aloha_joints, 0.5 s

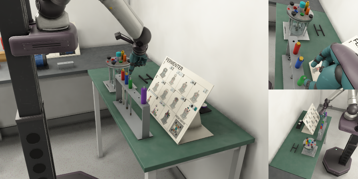R joints 68 65 45 109 -9 36 -85, 390 -66 264, -22 13 -97, 48 88 1, 17, tips 15 24 124, 15 70 125, 7 43 74, -10 40 66, -22 39 59. Torso joints 977. Base. Camera 75 -1169 711, 26 86 -43, 96 -28 0
[1.190, 1.142, 0.794, 1.910, -0.165, 0.629, -1.478, 0.18, 0.015, 0.024, 0.124, 0.015, 0.070, 0.125, 0.007, 0.043, 0.074, -0.010, 0.040, 0.066, -0.022, 0.039, 0.059, 0.977, 0.000, 0.000, 0.000]

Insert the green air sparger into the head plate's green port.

[1.192, 1.157, 0.777, 1.907, -0.172, 0.611, -1.482, 0.18, 0.015, 0.024, 0.124, 0.015, 0.070, 0.125, 0.007, 0.043, 0.074, -0.010, 0.040, 0.066, -0.021, 0.039, 0.060, 0.977, 0.000, 0.000, 0.000]
